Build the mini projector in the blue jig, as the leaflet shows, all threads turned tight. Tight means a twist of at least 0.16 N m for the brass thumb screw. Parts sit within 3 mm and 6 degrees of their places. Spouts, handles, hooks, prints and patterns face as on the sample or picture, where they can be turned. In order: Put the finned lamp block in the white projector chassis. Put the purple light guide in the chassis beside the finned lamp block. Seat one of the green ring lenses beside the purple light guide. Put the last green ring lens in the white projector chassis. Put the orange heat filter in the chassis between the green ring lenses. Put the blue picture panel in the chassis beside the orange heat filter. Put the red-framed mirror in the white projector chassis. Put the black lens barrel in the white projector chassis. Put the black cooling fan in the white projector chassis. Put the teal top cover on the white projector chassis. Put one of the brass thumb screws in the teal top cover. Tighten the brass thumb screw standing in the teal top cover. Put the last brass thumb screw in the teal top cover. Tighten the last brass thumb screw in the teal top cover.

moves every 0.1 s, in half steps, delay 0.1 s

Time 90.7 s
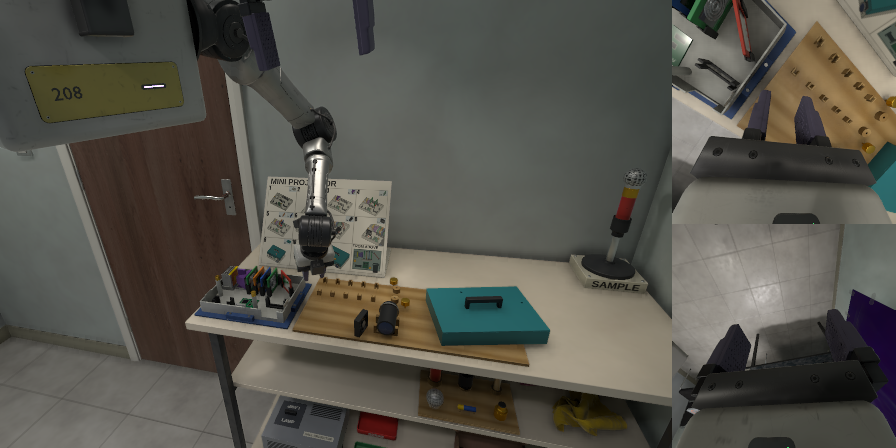C524 R491500353513599508597489477094e433468288 L477633461490590543597499525032e480545508

L591498431501530497500
L591498431501530497500
L591496431500530496500
L589496431498530496500
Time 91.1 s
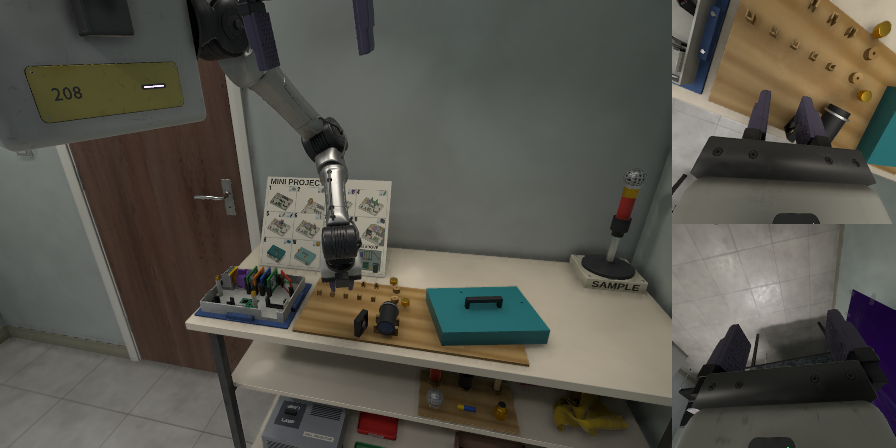C524 R491500353513599508597489477094e433468288 L500632444503589545600497500032e489551492

L587498432499530498500
L579512444499526498500
L566528465499520498500
L540536492501512497500
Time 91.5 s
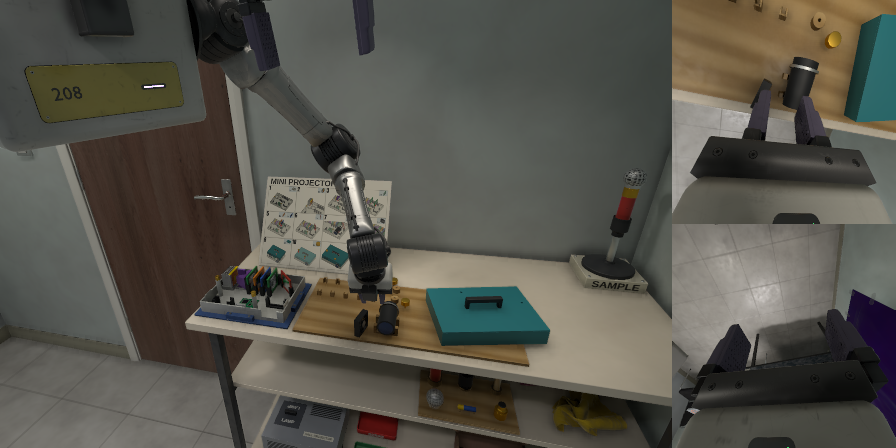C524 R492500353513599508597489477094e433468288 L517633431513589543598495480032e495554480

L520532507
L506520509
L500508504
hold
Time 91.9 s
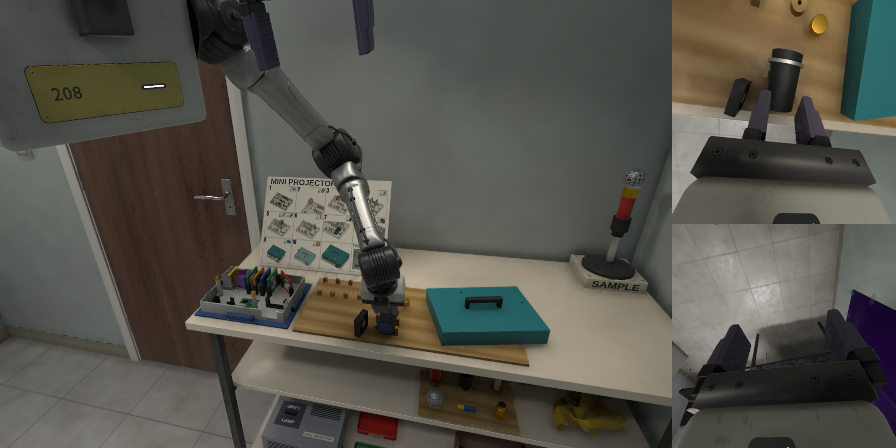C524 R491500353513599508597489477094e433468288 L522639432516589543597494476032e495555479

hold
hold
L500500500500500500528
hold
hold
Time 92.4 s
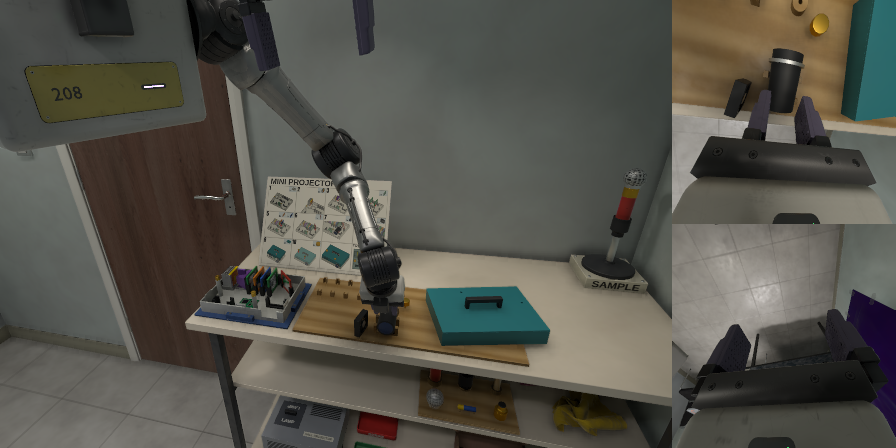C524 R491500353513599508597489477094e433468288 L521639432516589543597494476033e494555479

hold
hold
hold
L501504502
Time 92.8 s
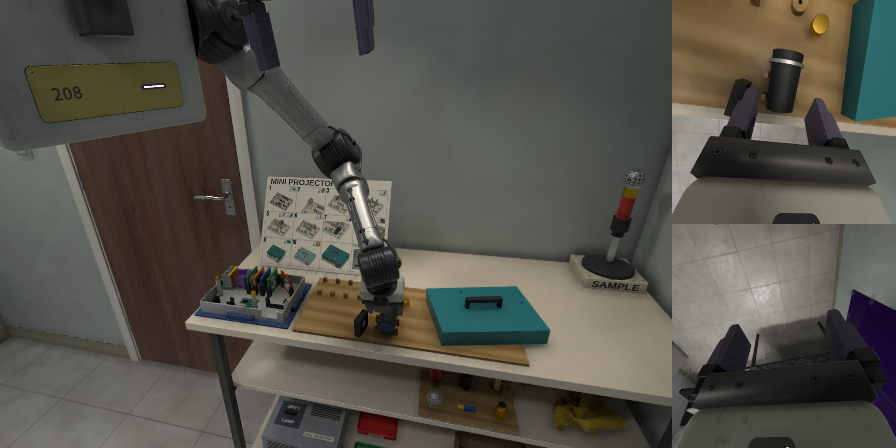C524 R491500353513599508597489477094e433468288 L521639432516589543597494476060e494555479

L500514506500502500500
L500524511
L503532514
L507536517
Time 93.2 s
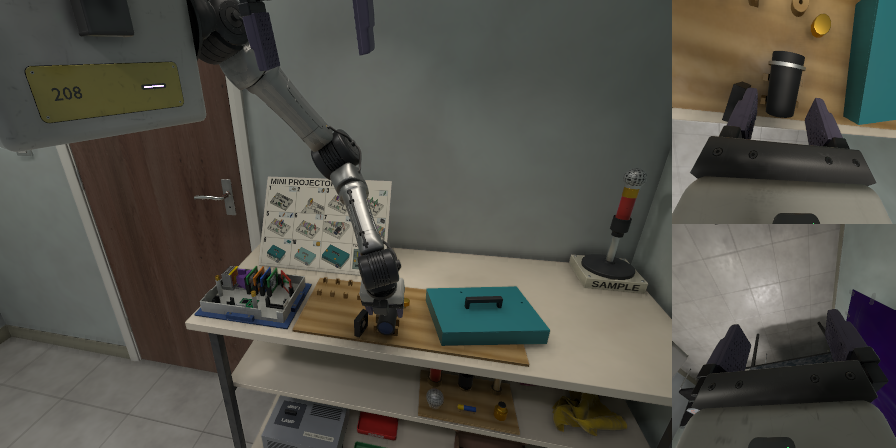C524 R491500353513599508597489477094e433468288 L522643433516589543597494475060e493556478

L507536517
L504532516
L503524512
L503516507
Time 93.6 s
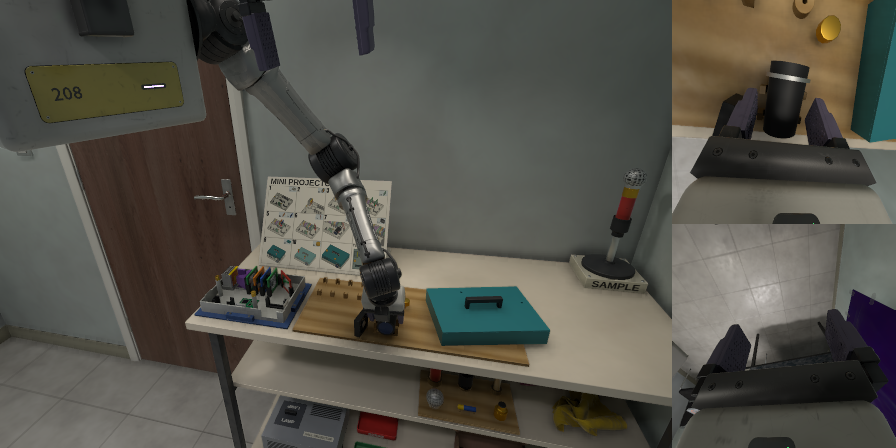C524 R491500353513599508597489477094e433468288 L523649436516589543597494475060e492557476

hold
hold
hold
L501500502
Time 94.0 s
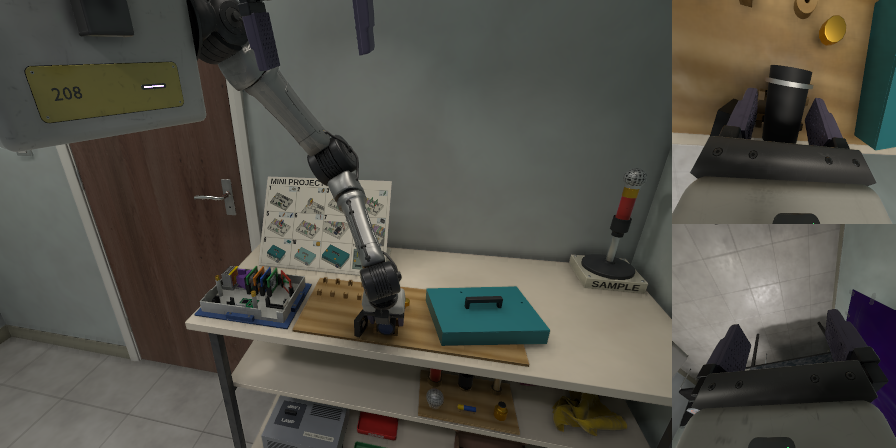C524 R491500353513599508597489477094e433468288 L523651437516589543597494475060e492558476

L501500502500500500477
hold
hold
hold
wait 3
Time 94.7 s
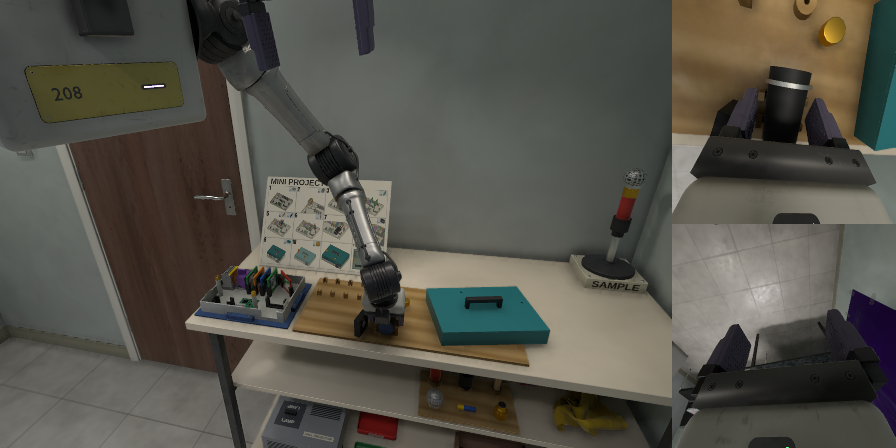C524 R491500353513599508597489477094e433468288 L523651438516589543597494475057e492558476

hold
hold
hold
L500494500
L500482500500500500492
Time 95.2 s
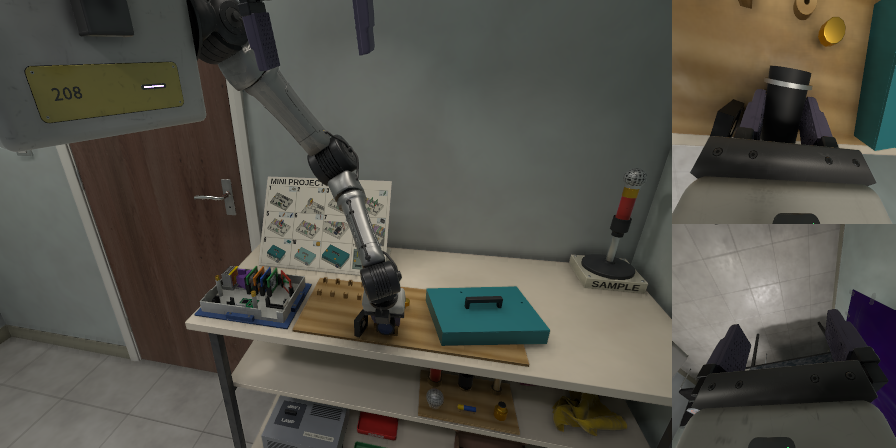C524 R491500353513599508597489477094e433468288 L523651437516589543597494475043e492558476

L498462501
L496440500
L480434504
L451444511
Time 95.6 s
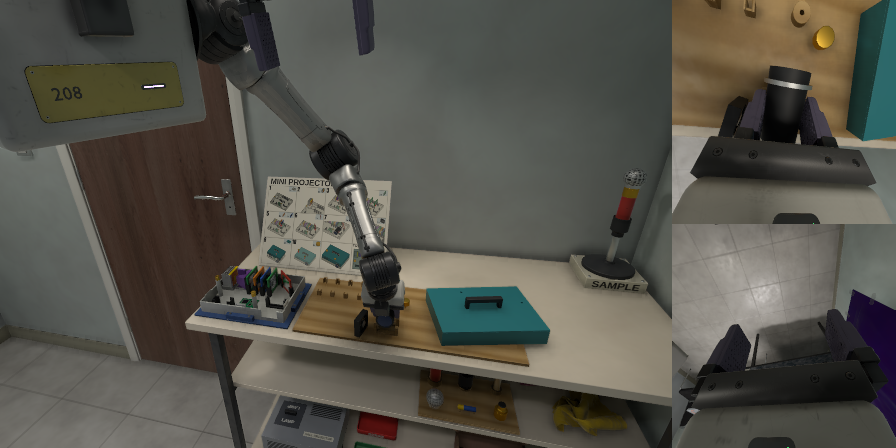C524 R491500353513599508597489477094e433468288 L522642437516589542597494475043e494553483

L421462517501500502500e493482546
L405482521
L401494521502500504500
L396498521
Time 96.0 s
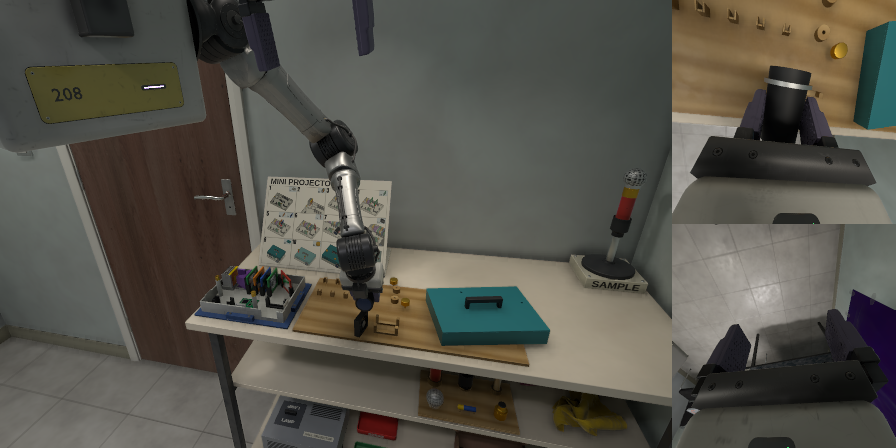C524 R491500353513599508597489477094e433468288 L505635441516589543597495475043e490551492

L397500523501500502500
L397500523501500502500
L397498523502500504500
L396498521
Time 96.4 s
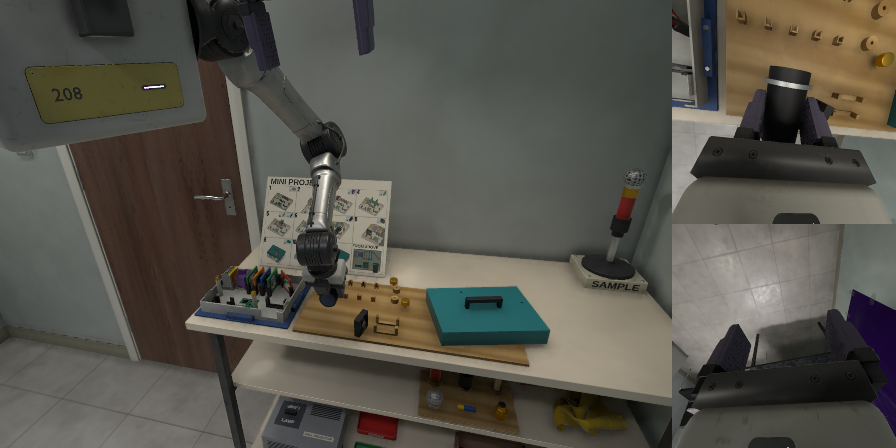C524 R491500353513599508597489477094e433468288 L483634446514589543597497475043e483553497

L397498523502500504500
L397498523
L401500521
L406502519501500502500
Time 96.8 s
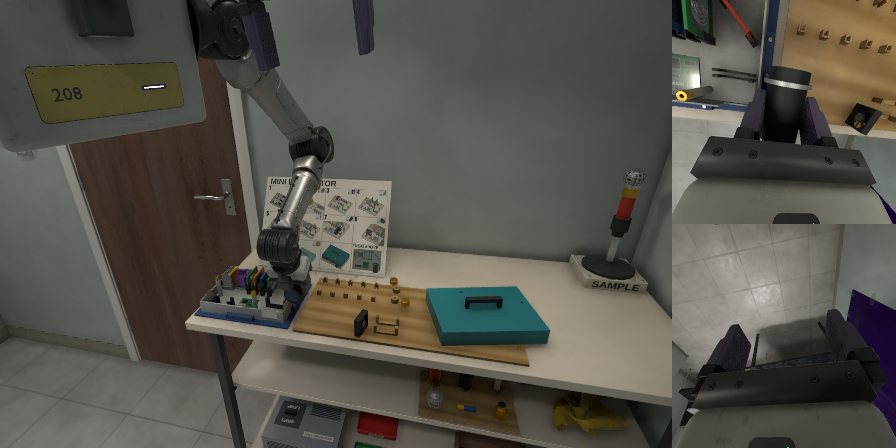C524 R491500353513599508597489477094e433468288 L461634451512589544597499475043e474555501

L422510516
L456526509501500502500
L486536503
L499530498
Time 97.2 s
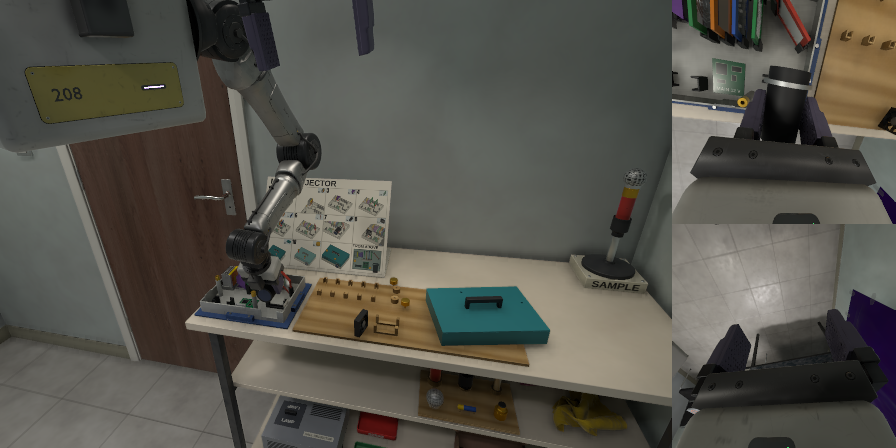C524 R491500353513599508597490477094e433468288 L447637454512589544597500475043e468558501

L499518498
hold
hold
hold
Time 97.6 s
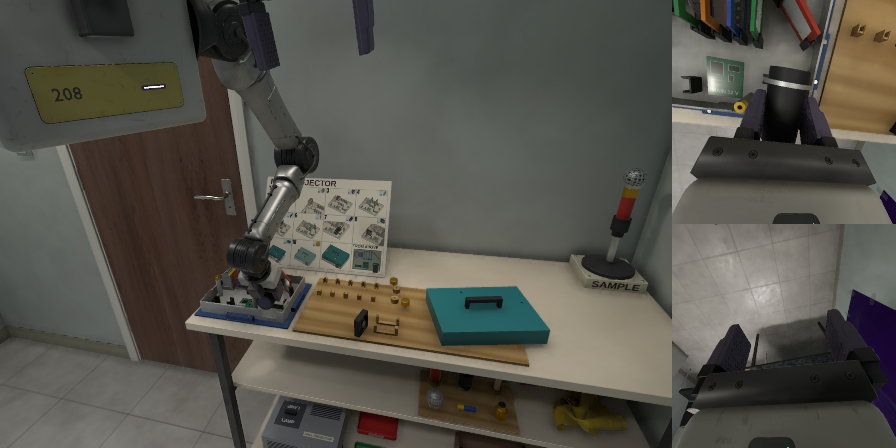C524 R491500353513599508597489477094e433468288 L447641453511589544597500475043e467559499

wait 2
L500500500
L500506500498498501500
L499510498
L499510498
L501510497
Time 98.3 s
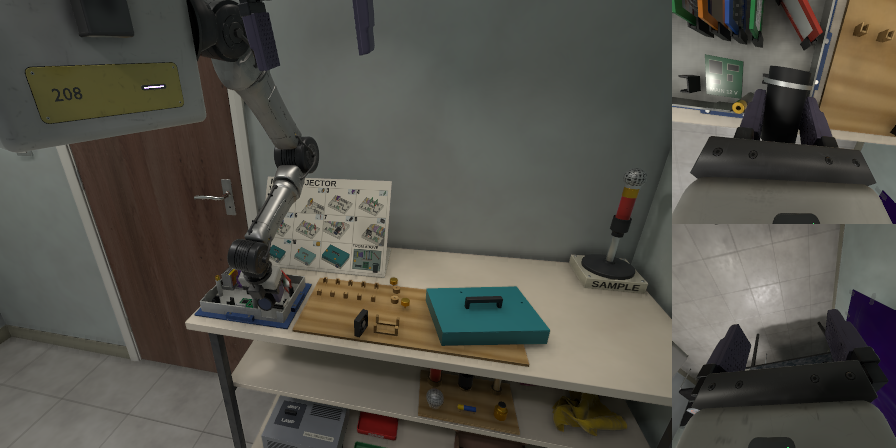C524 R491500353513599508597489477094e433468288 L447643453511589543597500476043e466560499

L502510499
L500510500
L500510500
L500512500
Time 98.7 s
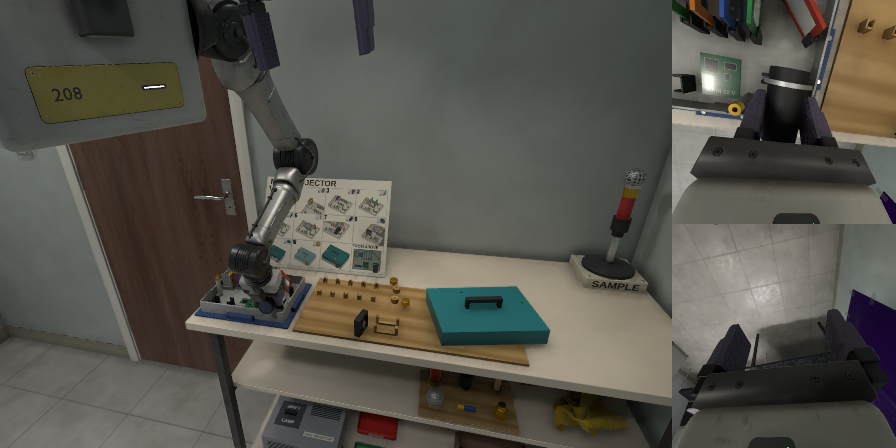C524 R491500353513599508597489477094e433468288 L447645453511589543597500476043e466560498

L500512500
L500510500
L500510500
L500510500
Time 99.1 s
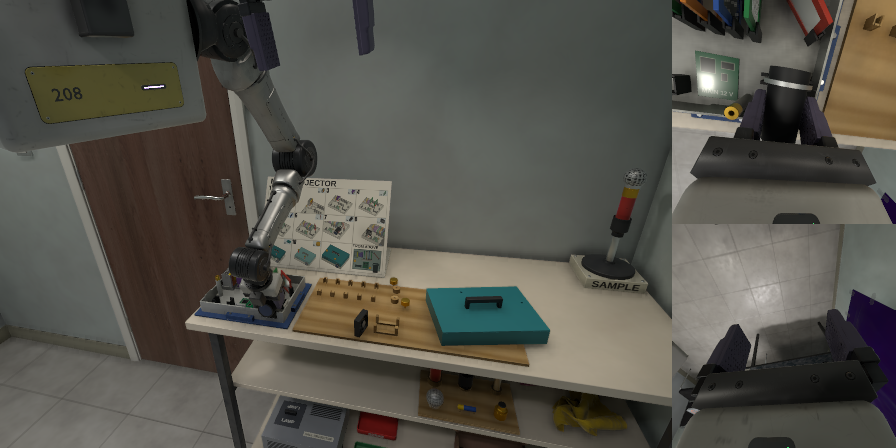C524 R491500353513599508597489477094e433468288 L447648453511589543597500476043e465561497

L500510500
L500510500
L500508500
L500504500
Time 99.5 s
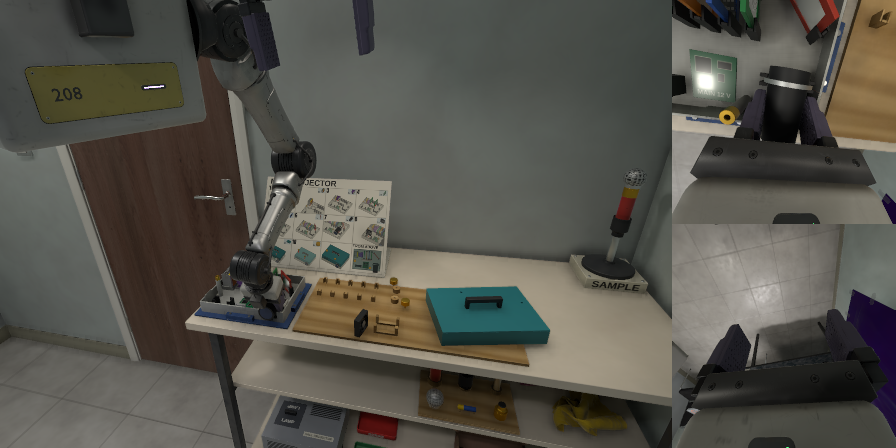C524 R491500353513599508597489477094e433468288 L447650453511589543597500476043e465562496

hold
hold
hold
L500502500500500500510
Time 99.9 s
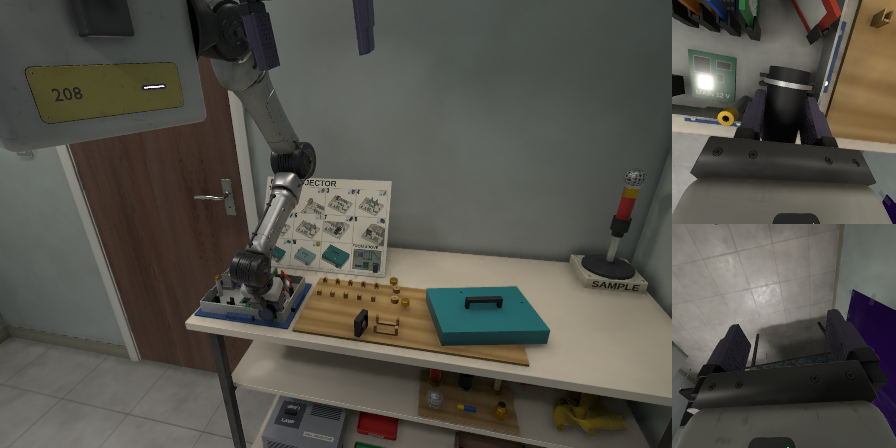C524 R491500353513599508597489477094e433468288 L447650453511589544597500476043e465562496

L500502500500500500505
hold
hold
hold
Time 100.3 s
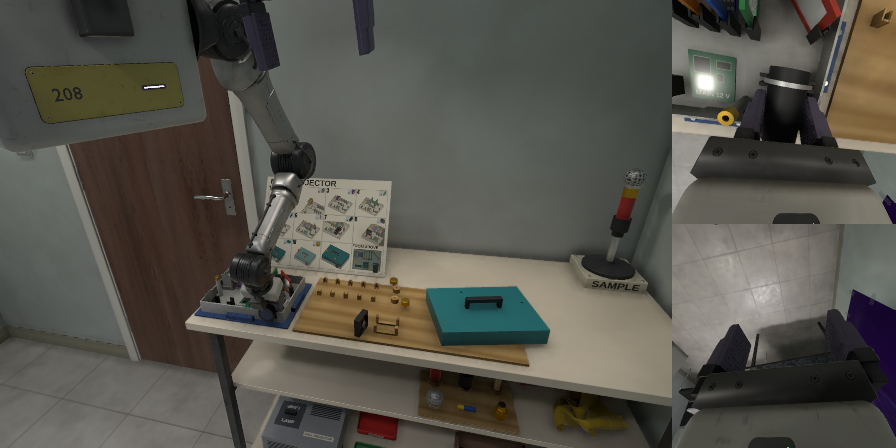C524 R491500353513599508597489477094e433468288 L447651453511589544597500476045e465562496

hold
L500494500
L500482500
L502464499
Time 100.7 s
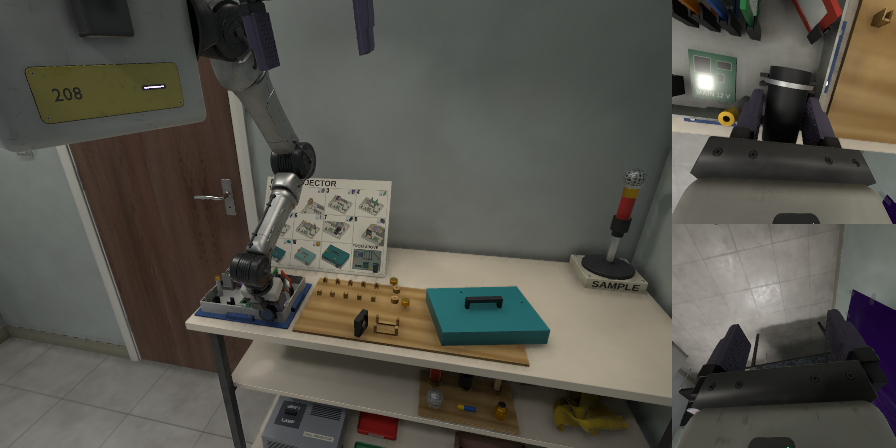C524 R491500353513599508597489477094e433468288 L447650453511589544597500476048e465562496

L507444497
L522436491500502500500e532478515
L550446480500506500500
L575464467500510500500
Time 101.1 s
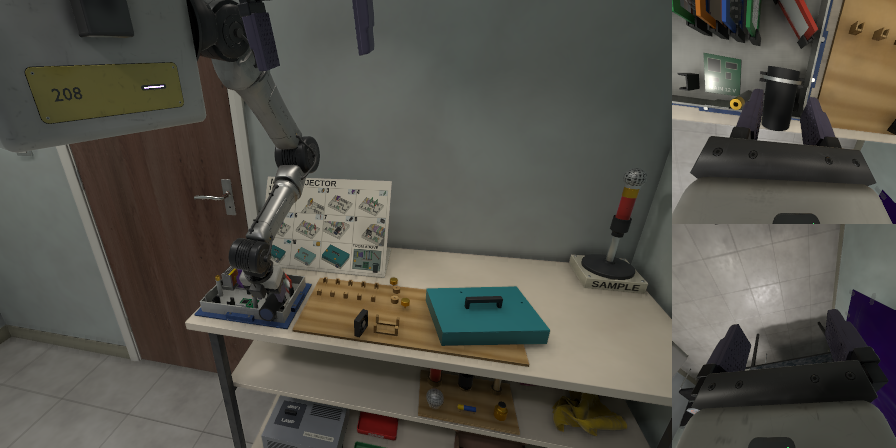C524 R491500353513599508597489477094e433468288 L449640452511589543597500475048e468558499

L589478459498512501500
L596488459500514500500
L597492458500514500500
L596494454500514500500
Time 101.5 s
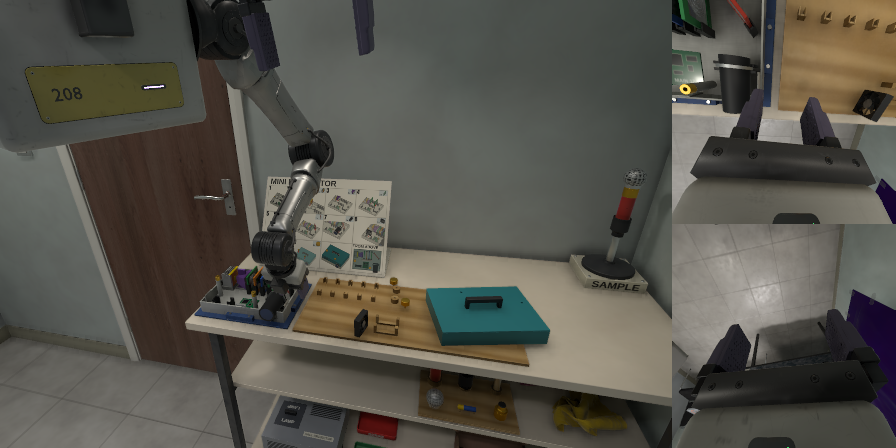C524 R491500353513599508597489477094e433468288 L467634445514590542594500467048e478556496

L597492456498514501500
L597492456498512501500
L596492459499512498500
L587500465499512498500
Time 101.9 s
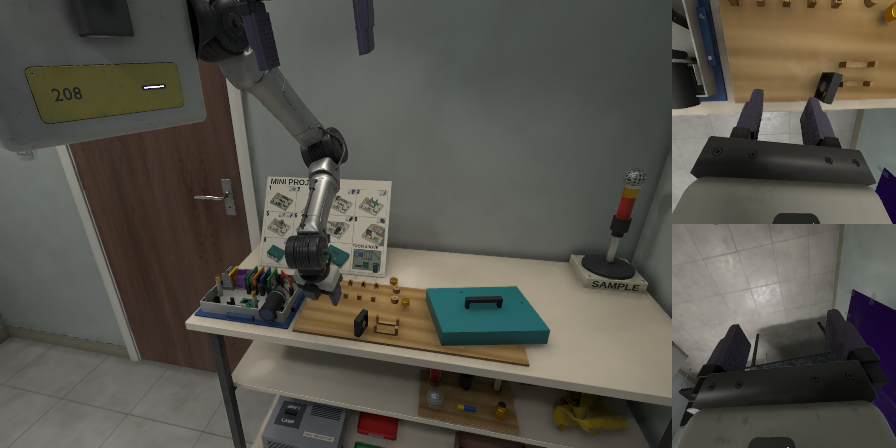C524 R491500353513599508597489477094e433468288 L491632434518590540590500457048e489554488

L572518479500510500500
L550532497500506500500
L526534507
L510526509
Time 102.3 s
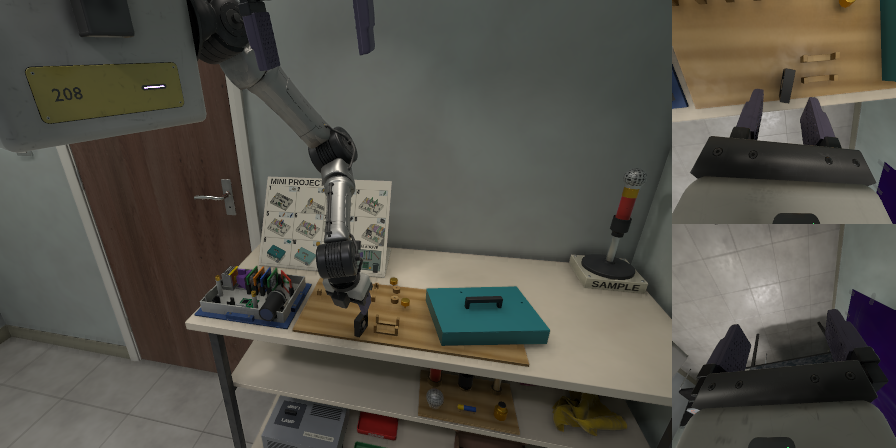C524 R491500353513599508597489477094e433468288 L504636430521590539587500452048e492554484

L502512506
hold
L500500500
hold
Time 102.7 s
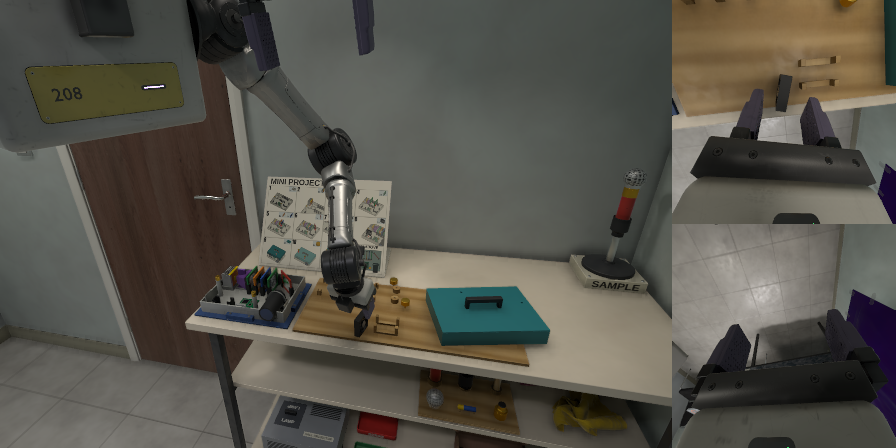C524 R491500353513599508597489477094e433468288 L505639432521590538587500451048e492555484

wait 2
L503512503498502501485
L506524509
L505532513
L506534515
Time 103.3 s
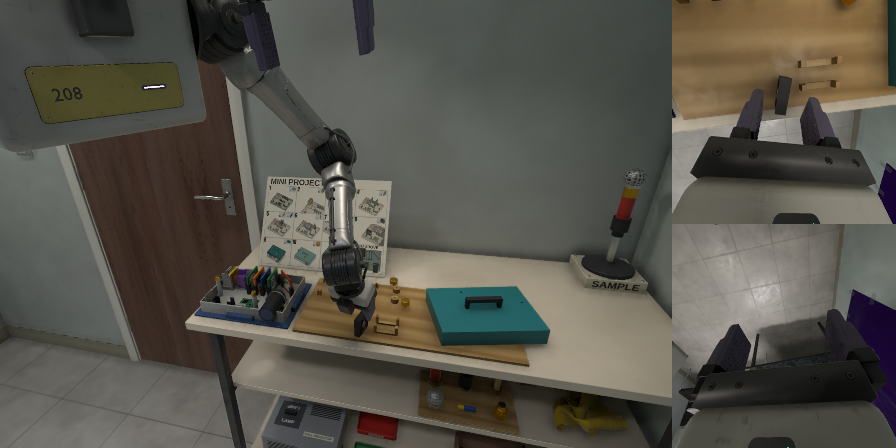C524 R491500353513599508597489477094e433468288 L506642432521590537587500451048e491555483

L507528512
L506520510
hold
L501504502
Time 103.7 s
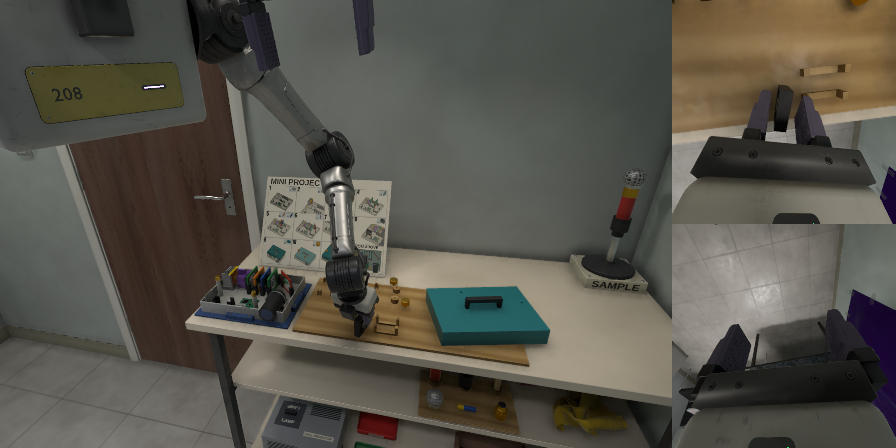C524 R491500353513599508597489477094e433468288 L507648435521590538587500451033e490557482

hold
hold
L497500499500500500477
hold
hold
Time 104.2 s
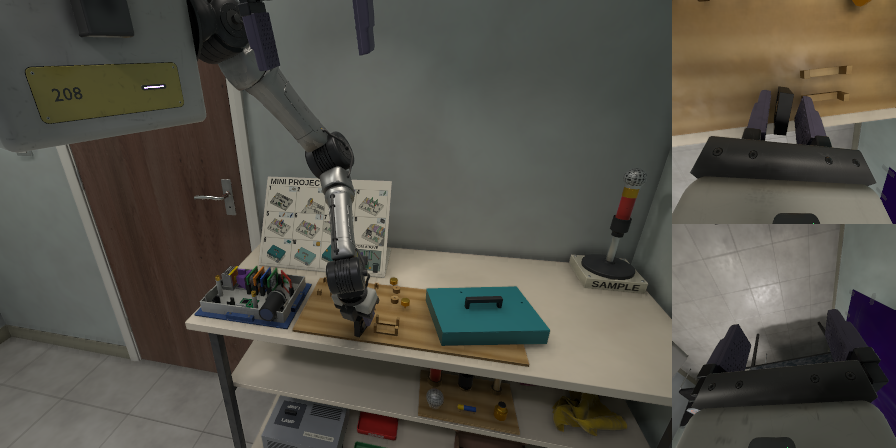C524 R491500353513599508597489477094e433468288 L507648435521590537587500451033e490557482

hold
hold
hold
hold
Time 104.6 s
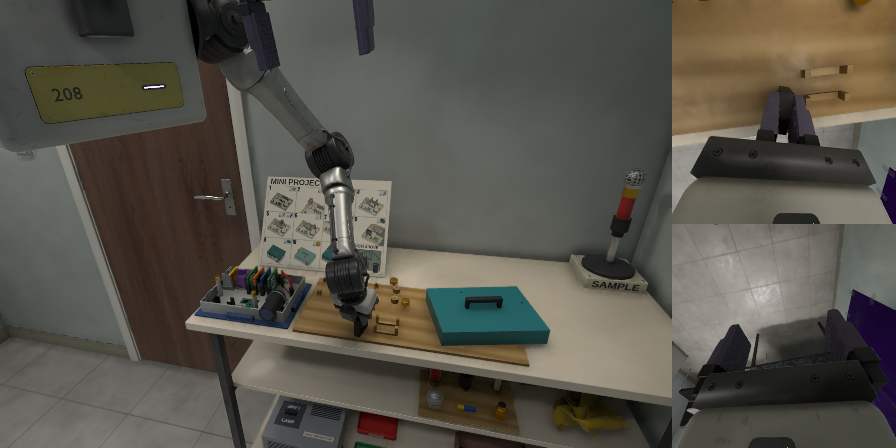C524 R491500353513599508597489477094e433468288 L507648435521590538587500451014e490557482

L500500500500500500494
L502500499500500500494
hold
L500498500
L500484500
L498466501
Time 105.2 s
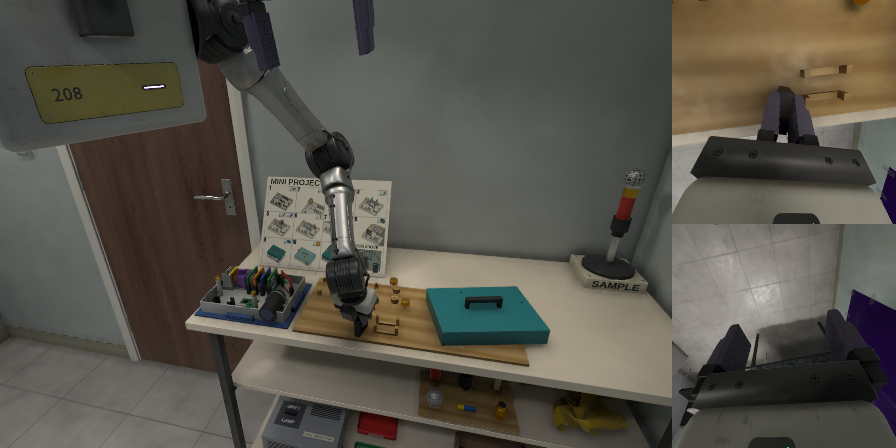C524 R491500353513599508597489477094e433468288 L507648435521590537587500451014e490557482

L495442504500496500500
L483428507500490500500
L463438515502480499500
L441458520502468499500e492488527
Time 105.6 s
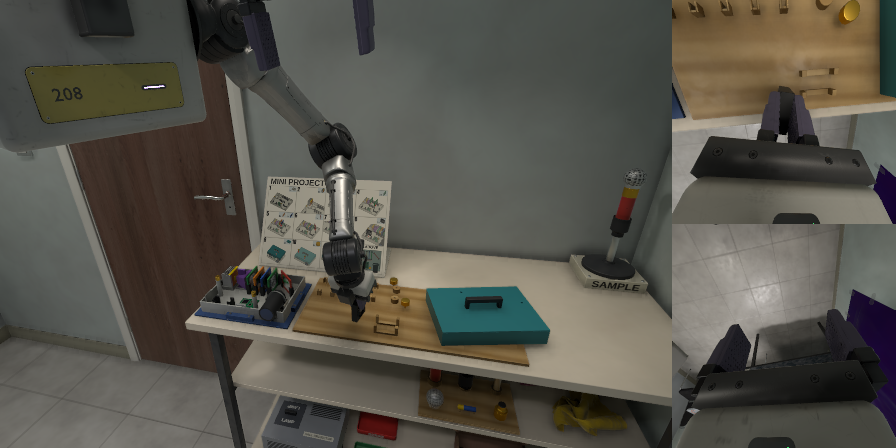C524 R492500353513599508597489477094e433468288 L503634437519590539590500457014e492551490

L429478522500462500500
L427488523501462502500
L426494524501462502500
L427494523500460500500
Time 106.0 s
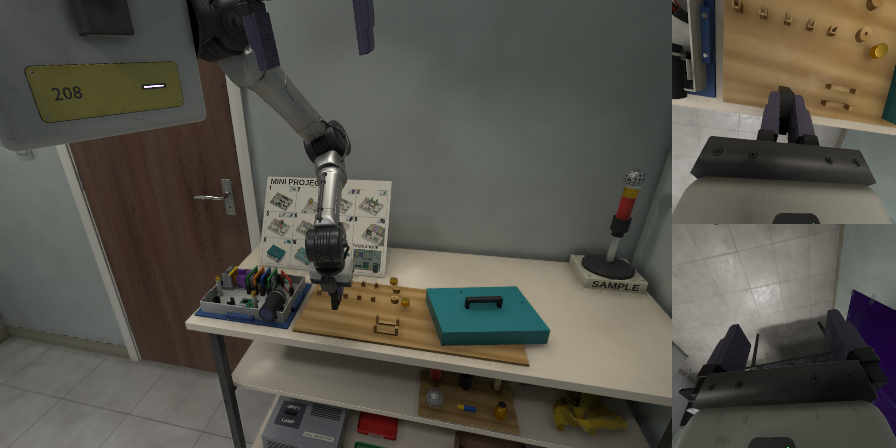C524 R491500353513599508597489477094e433468288 L488630441507590543599500484014e487552495

L427496523500460500500
L427494523501462502500
L427494521501462502500
L428494521500462500500
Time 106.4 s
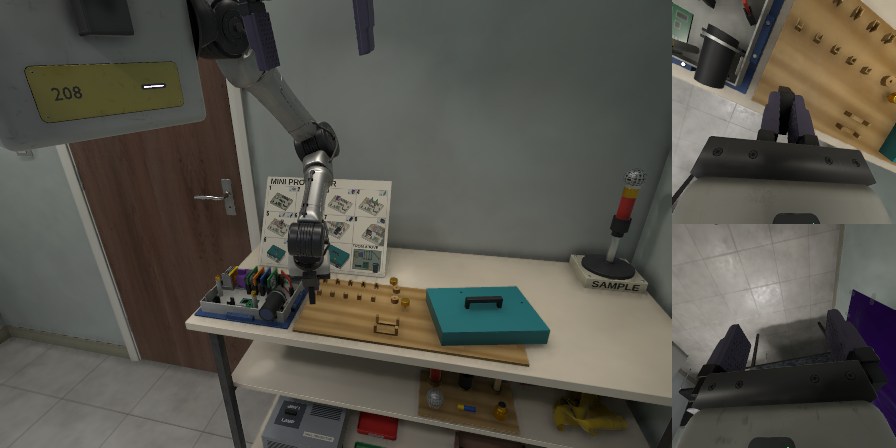C524 R491500353513599508597489477094e433468288 L472629446494590543599500514014e479552500

L428494521500462500500
L427494523500462500500
L428494521500462500500
L428494521501462502500
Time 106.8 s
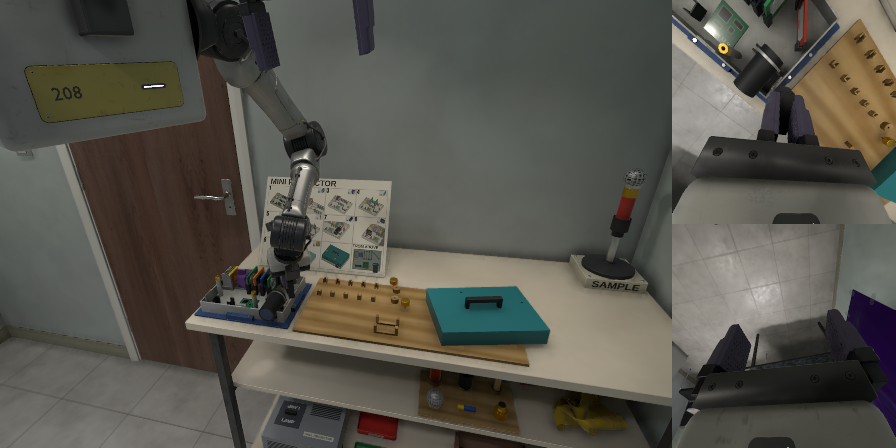C524 R491500353513599508597489477094e433468288 L456628451482590539591500541014e471552507

L428494521501462502500
L428494521500462500500
L428494521500462500500
L428494519500462500500
